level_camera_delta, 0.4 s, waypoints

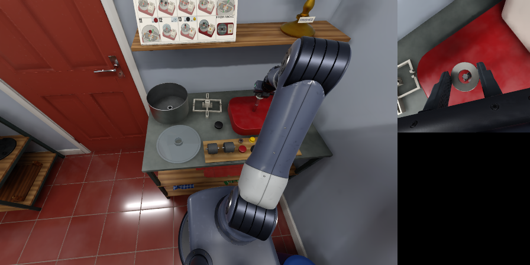R 340 564 647, 11 84 52, 97 1 -22, 42. Base. Camera 773, 0 82 57, 100 0 0

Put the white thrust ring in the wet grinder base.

R500554500500500500490
